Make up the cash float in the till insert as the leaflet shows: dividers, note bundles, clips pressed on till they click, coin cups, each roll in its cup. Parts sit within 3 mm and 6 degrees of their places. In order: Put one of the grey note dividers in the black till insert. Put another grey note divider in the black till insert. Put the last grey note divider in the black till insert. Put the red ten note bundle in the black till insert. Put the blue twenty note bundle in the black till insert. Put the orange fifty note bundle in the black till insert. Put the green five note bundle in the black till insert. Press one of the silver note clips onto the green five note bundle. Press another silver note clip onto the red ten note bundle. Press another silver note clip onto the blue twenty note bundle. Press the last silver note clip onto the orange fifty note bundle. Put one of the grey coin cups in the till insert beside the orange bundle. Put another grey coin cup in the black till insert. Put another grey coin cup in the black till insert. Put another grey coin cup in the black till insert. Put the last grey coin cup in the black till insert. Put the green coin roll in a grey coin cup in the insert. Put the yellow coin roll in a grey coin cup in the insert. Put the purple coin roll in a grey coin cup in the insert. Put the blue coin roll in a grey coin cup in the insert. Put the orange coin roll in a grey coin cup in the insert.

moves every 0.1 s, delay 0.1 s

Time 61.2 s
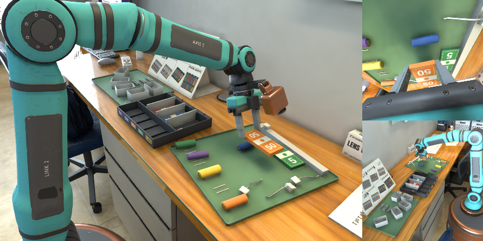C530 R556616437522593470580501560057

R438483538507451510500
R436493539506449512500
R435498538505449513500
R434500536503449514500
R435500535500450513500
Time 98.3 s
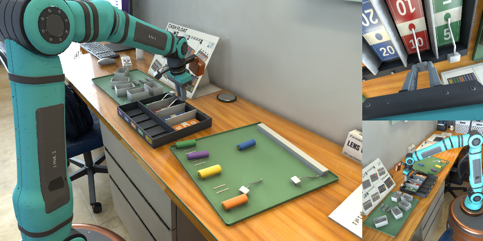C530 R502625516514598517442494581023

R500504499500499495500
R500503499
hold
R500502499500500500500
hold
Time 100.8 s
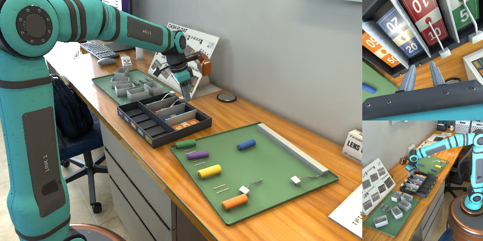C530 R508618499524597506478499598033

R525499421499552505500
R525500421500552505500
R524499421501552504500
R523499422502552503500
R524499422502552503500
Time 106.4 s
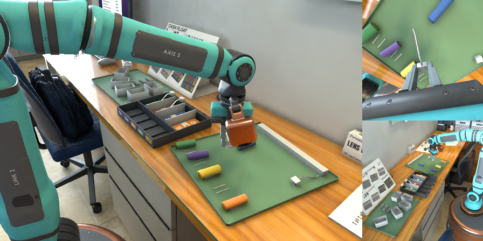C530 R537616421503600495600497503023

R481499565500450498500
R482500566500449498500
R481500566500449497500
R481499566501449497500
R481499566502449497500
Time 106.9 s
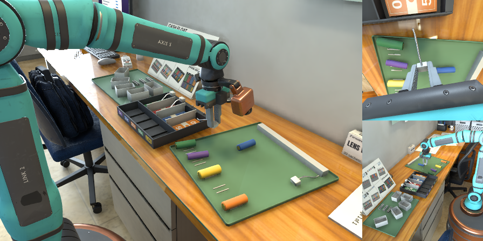C530 R529616450510599497567496574023

R481499567502449497500
R481500567503449497500
R481499566503450498500
R481499564504451499500
R482499558503456499500
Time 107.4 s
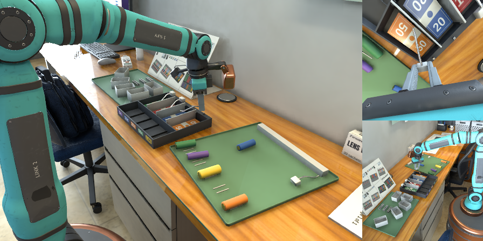C530 R520616480512599508494493600023

R485500549503463499500
R489504535503473499500
R493511520502484500500
R497516509502493501500
R499517502
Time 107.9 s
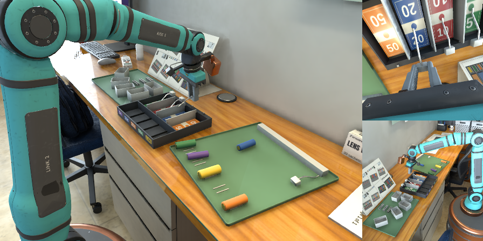C530 R514617501507598516444491582023

R500513499501499500500
hold
hold
hold
hold
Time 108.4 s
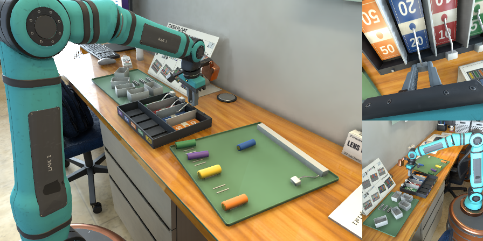C530 R513623501507598517442490581023

hold
hold
R500498498
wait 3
R500500499
R500502499
R500503499
R499503498
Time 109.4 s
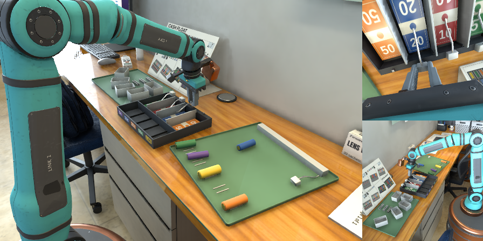C530 R514623501507598517442490581023

R498502498
hold
R497500499500501500500
R497500500
R498501499500500497500
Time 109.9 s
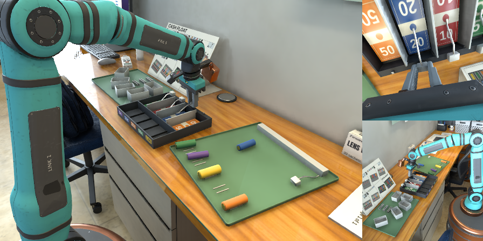C530 R513624501507598517442490581023

R499501499500500494500
R499501499499500489500
R500502499499500487500
R500503499499500490500
R500504499
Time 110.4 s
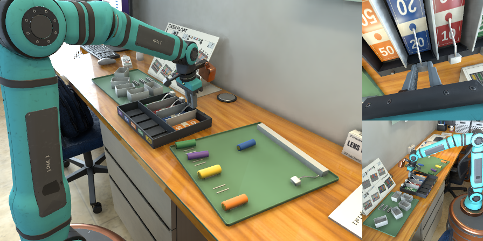C530 R513625501518597516442497581023

R500503499
R500503499
hold
hold
R500500499500500500500
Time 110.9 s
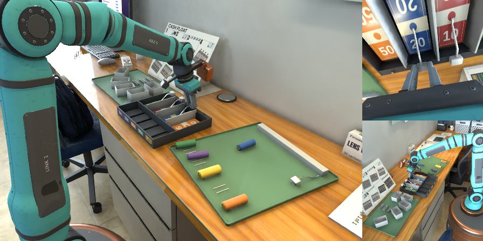C530 R513626501522596516442500582023

R500498499
R500497499
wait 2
R500497499500500500515
R500497499500500500509
hold
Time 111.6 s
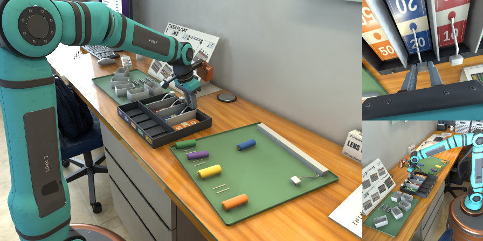C530 R513626501523596516442500582033

hold
R499494499
R499487499
R503481494500505501500
R509479486500512501500
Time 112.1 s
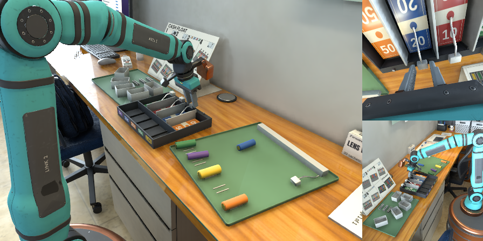C530 R513623501522596516442500582032

R518484472499524502500
R527490459499536503500
R534496449499545503506
R537498443499550504500
R538499441499552504500
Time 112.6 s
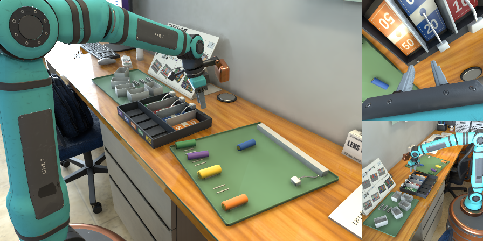C530 R523618486523597504486499599038

R538499441500553504500
R538499442500553504500
R537499442501552504500
R537499442501552503500
R537499442502552502500
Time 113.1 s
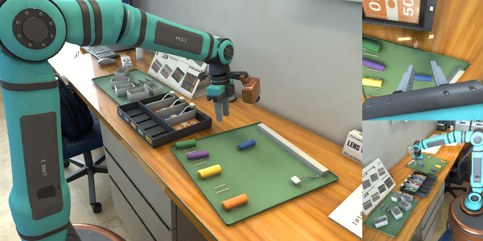C530 R541618461512599491563500578038

R537499443502553502500
R538499444503553502500
R538499445503553501500
R538499445504552500500
R538499445504552500500
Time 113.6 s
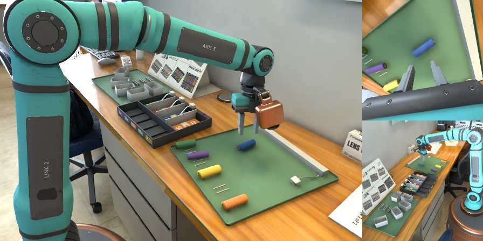C530 R558618436501600490600500507038

R539499445504552499500
R539501446503552499500
R538501446502552498500
R536506450502549497500
R533515454502544497500
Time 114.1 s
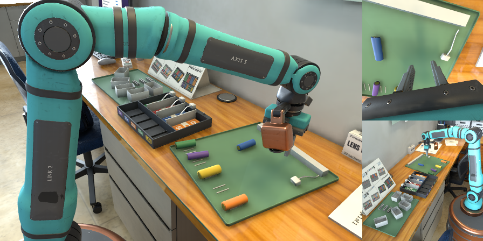C530 R576619412497600498573501432038

R526520464501534497500
R517520476501523498500
R508513487500512499500
R503505495
R500501499
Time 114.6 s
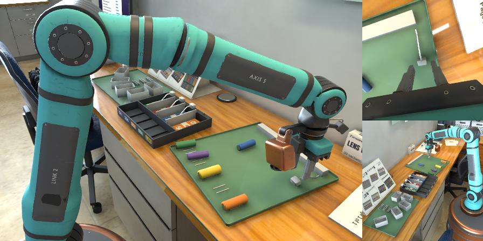C530 R585626399500600501539501408038

hold
hold
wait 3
R498499501
hold
hold
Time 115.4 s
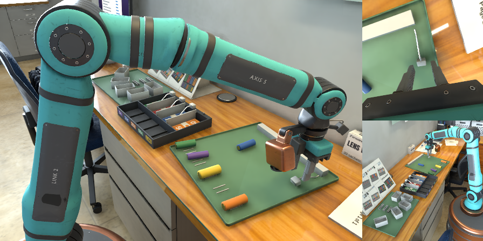C530 R585627399500600500539500408038

hold
R498503502
R497508503500500499500
R497514503
R498516502
R499514501
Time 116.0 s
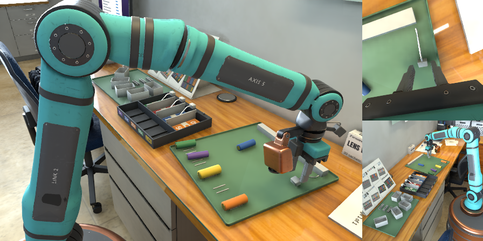C530 R584630400500600500539500408038

R500509500
R499504500
R499501500
hold
hold
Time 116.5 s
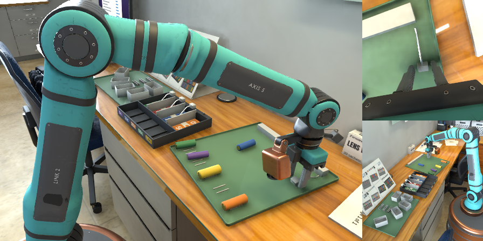C530 R584634400500600500539500408038

R499490500
R499482500
R499473500
R500471501500498500500
R501476501499491501500
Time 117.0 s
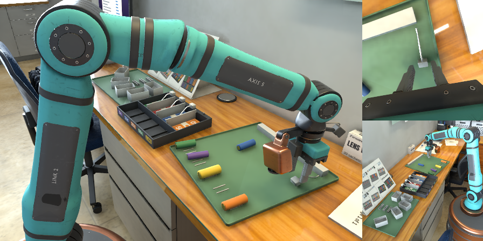C530 R584628400500600500539500408038

R503485502499482501500
R506494502498469502500
R509498502498459503500
R510499502496452503500
R512499502496450503500
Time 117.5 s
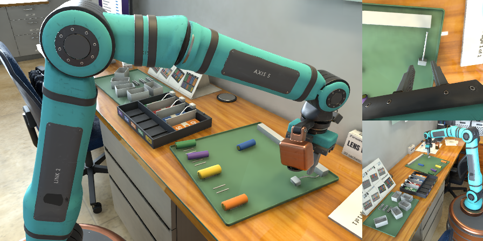C530 R587623401498600498573500431038

R511498503496449502500
R512498502496449501500
R512499503495449500500
R513499503495449499500
R513498504495449498500
